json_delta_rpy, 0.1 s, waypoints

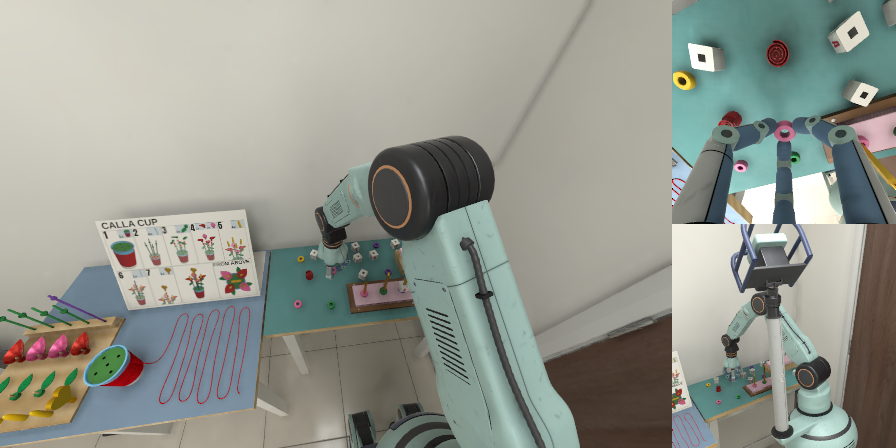R 470 154 864, 1 1 -100, -78 -62 -1, 21, tips 0 -18 146, 17 10 146, -16 10 147. Base. Camera 53 200 1523, 69 -9 -72, -13 -99 0

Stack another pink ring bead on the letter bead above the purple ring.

{"arm": {"position": {"x": -29.7, "y": -82.0, "z": 72.8}, "rotation": {"roll": 0.0, "pitch": 0.4, "yaw": -0.5}, "grip": 0.05, "thumb": {"thumb_x": 0.0, "thumb_y": 4.1, "thumb_z": -2.5}, "index": {"index_x": -5.3, "index_y": -3.2, "index_z": -2.2}, "middle": {"middle_x": 6.1, "middle_y": -3.3, "middle_z": -2.4}}, "base": {"forward": 0.4, "left": 0.0, "turn_left": 0.0}}
